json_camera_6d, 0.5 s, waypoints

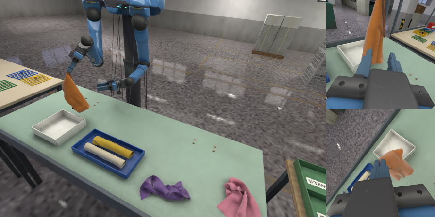R -597 -242 1008, -47 88 -9, -50 -18 85, 3. L -465 -154 1146, -95 21 -25, -33 -57 75, 39. Base. Camera 824, 8 -81 -58
{"right": {"position": [-0.597, -0.242, 1.008], "rotation": [-0.729, -0.441, -0.524, -0.501, -0.177, 0.847], "gripper": 0.003}, "left": {"position": [-0.465, -0.154, 1.146], "rotation": [-0.016, -0.793, -0.609, -0.326, -0.572, 0.753], "gripper": 0.039}, "base": [0.000, 0.000, 0.000]}

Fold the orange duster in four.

{"right": {"position": [-0.597, -0.241, 1.007], "rotation": [-0.728, -0.435, -0.530, -0.505, -0.181, 0.844], "gripper": 0.006}, "left": {"position": [-0.465, -0.154, 1.146], "rotation": [-0.006, -0.794, -0.608, -0.334, -0.572, 0.749], "gripper": 0.039}, "base": [0.000, 0.000, 0.000]}
